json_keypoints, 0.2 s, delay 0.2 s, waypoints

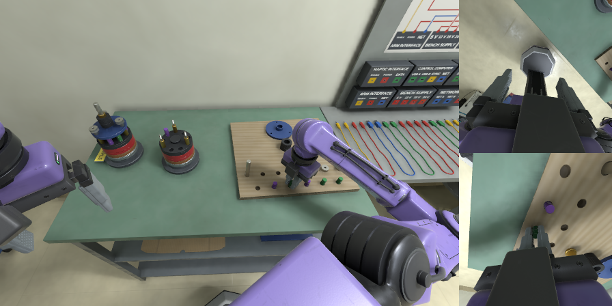R 295 -415 41, 0 0 -100, 100 8 0, 13. L 349 85 306, 0 0 -100, 0 -100 0, 94. Base. Head -34 49. Camera 115 -44 591, 55 -37 -75, -57 -83 0
{"right": {"points": [295.7, -415.5, 160.8, 278.9, -416.5, 40.8, 311.6, -414.1, 40.7]}, "left": {"points": [349.0, 84.6, 426.5, 349.1, 27.6, 306.5, 349.0, 141.6, 306.5]}, "base": [0.0, 0.0, 0.000], "head": [-0.600, 0.848]}

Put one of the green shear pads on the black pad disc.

{"right": {"points": [300.4, -411.0, 186.3, 286.5, -411.6, 66.3, 313.1, -409.6, 66.2]}, "left": {"points": [348.8, 84.6, 426.6, 348.9, 27.6, 306.6, 348.9, 141.6, 306.6]}, "base": [-0.2, 0.1, 0.001]}
